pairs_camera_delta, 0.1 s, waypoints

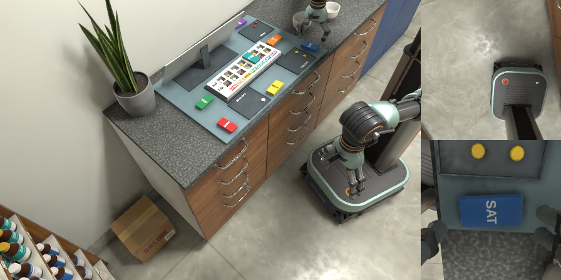R 431 -436 1266, 13 56 82, -77 -47 44, 82, tips 0 -50 146, 12 49 147, -12 49 147. L 365 92 849, 13 56 82, -41 -72 56, 126, tips 0 75 145, 12 -74 147, -12 -74 147. Base. Camera 918, -13 -56 -82

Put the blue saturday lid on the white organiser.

R: position x=+1 y=+19 z=+28 rotation rx=+0.0 ry=-0.2 rz=-0.3 grip=+1 thumb thumb_x=+0 thumb_y=+0 thumb_z=+0 index index_x=+0 index_y=+0 index_z=+1 middle middle_x=+0 middle_y=+0 middle_z=+1 | L: position x=+0 y=+0 z=+0 | base forward=+0 left=+0 turn_left=+0.0
